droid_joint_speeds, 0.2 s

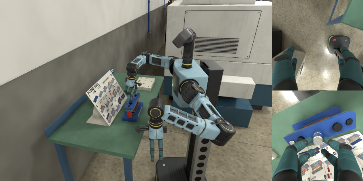R joints 90 45 -85 117 -93 96 -161, 423 -142 1028, 8 -6 -99, 60 80 0, 23, tips 19 -19 131, 19 20 131, -19 17 131, -19 -17 131. L joints 122 110 -100 119 -89 113 -79, 299 481 1081, 0 0 -100, 0 -100 0, 112, tips 19 66 131, 19 -66 131, -19 -66 131, -19 66 131. Torso joints 733. Base. Camera 379 1137 1738, 0 -88 -47, -100 1 -3

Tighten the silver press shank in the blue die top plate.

[0.00, -0.02, 0.00, -0.01, 0.02, 0.07, 0.71, 0.96, 0.000, 0.077, -0.032, 0.000, -0.100, -0.052, 0.000, -0.099, -0.052, 0.000, 0.097, -0.052, 0.00, 0.01, 0.00, 0.01, 0.00, 0.00, 0.00, 0.00, 0.000, 0.000, 0.000, 0.000, 0.000, 0.000, 0.000, 0.000, 0.000, 0.000, 0.000, 0.000, 0.000, 0.000, 0.000, 0.00]
